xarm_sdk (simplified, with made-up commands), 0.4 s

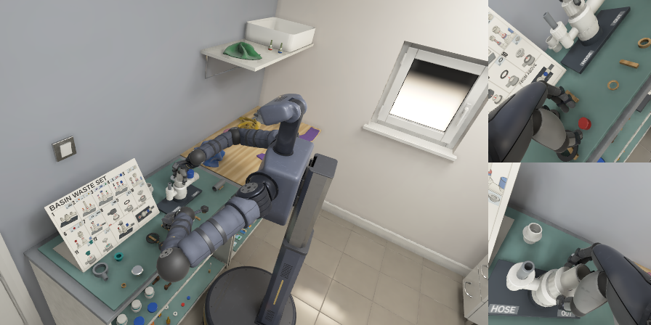R 523 -49 151, 1 1 -100, 90 -44 0, 46, tips 14 16 124, 24 77 125, 6 77 125, -10 42 56, -22 42 51. L 397 189 73, 0 0 -100, -87 50 0, 39, tips 15 -20 124, 24 -74 125, 6 -74 126, -10 -40 66, -21 -39 59. Base. Camera -96 983 1131, 23 -79 -57, -92 -37 14
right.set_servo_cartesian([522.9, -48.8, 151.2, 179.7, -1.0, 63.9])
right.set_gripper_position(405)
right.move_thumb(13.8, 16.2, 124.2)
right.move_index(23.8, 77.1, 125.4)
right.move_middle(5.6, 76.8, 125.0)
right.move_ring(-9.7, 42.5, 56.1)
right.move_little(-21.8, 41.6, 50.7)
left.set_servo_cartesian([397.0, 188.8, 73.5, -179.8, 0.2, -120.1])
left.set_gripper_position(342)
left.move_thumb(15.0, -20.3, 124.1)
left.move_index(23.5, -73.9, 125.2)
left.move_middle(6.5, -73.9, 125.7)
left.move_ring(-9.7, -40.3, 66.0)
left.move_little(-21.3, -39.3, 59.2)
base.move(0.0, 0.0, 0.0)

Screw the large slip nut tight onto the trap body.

right.set_servo_cartesian([523.0, -45.9, 151.1, 180.1, -0.1, 69.3])
right.set_gripper_position(395)
right.move_thumb(13.9, 15.2, 124.2)
right.move_index(23.8, 78.2, 125.4)
right.move_middle(5.6, 77.8, 125.0)
right.move_ring(-9.9, 41.9, 56.5)
right.move_little(-21.1, 40.8, 51.1)
left.set_servo_cartesian([397.1, 189.4, 73.3, -179.8, 0.1, -120.1])
left.set_gripper_position(345)
left.move_thumb(15.1, -20.3, 123.9)
left.move_index(24.2, -73.4, 124.9)
left.move_middle(6.5, -74.0, 125.7)
left.move_ring(-9.8, -40.4, 66.0)
left.move_little(-21.1, -39.3, 59.3)
